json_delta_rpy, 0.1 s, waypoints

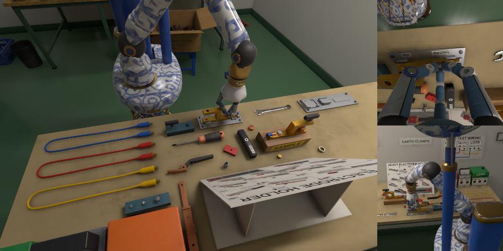R 360 339 45, 0 -1 -100, 56 83 0, 8, tips 0 -12 146, 10 6 146, -10 6 147. Base. Camera 812 68 583, -61 14 -78, 22 98 1

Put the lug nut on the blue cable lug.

{"arm": {"position": {"x": 1.8, "y": -0.6, "z": -4.9}, "rotation": {"roll": 0.1, "pitch": 0.1, "yaw": -0.5}, "grip": 0.00, "thumb": {"thumb_x": 0.0, "thumb_y": 8.1, "thumb_z": -3.9}, "index": {"index_x": -11.9, "index_y": -6.1, "index_z": -6.8}, "middle": {"middle_x": 11.8, "middle_y": -7.1, "middle_z": -6.8}}, "base": {"forward": 0.4, "left": -0.4, "turn_left": 0.1}}
